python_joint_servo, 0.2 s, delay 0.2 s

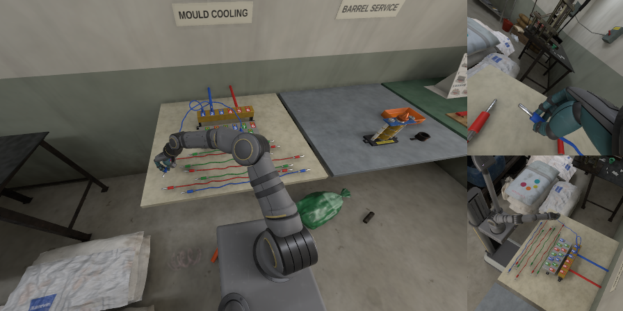R joints -8 59 46 74 -16 30 -32, 471 408 53, -7 7 -100, 31 95 4, 8, tips 12 26 105, 22 46 105, 5 48 105. Torso joints 558. Base. Head -9 52. Camera 13 147 674, 62 -9 -78, -15 -99 0
arm.servo_j([-0.138, 1.032, 0.807, 1.283, -0.286, 0.523, -0.555])
arm.gripper.move(0.008)
arm.move_thumb(0.012, 0.026, 0.105)
arm.move_index(0.022, 0.046, 0.105)
arm.move_middle(0.005, 0.048, 0.105)
torso.move(0.558)
base.move(0.000, 0.000, 0.000)
head.move(-0.149, 0.899)

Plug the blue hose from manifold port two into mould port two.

arm.servo_j([-0.136, 1.029, 0.809, 1.279, -0.285, 0.530, -0.556])
arm.gripper.move(0.000)
arm.move_thumb(0.017, 0.052, 0.095)
arm.move_index(0.018, 0.034, 0.100)
arm.move_middle(0.005, 0.038, 0.100)
